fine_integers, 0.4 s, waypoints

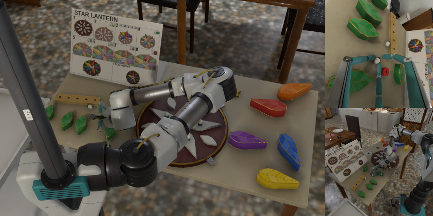R 512 -46 17, 62 37 -69, 74 -57 36, 24, tips 0 -17 199, 17 10 199, -16 10 199. Base. Camera -511 -263 1304, 63 -2 -78, -8 -100 -4
51189,-4596,1666,-24957,-14487,-12332,2376,0,-1732,19893,1660,977,19937,-1556,957,19930,0,0,0

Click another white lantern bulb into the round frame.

51252,-4661,1315,-25016,-14470,-12297,1571,0,-1342,19973,1260,777,19937,-1280,730,19923,15,-11,4
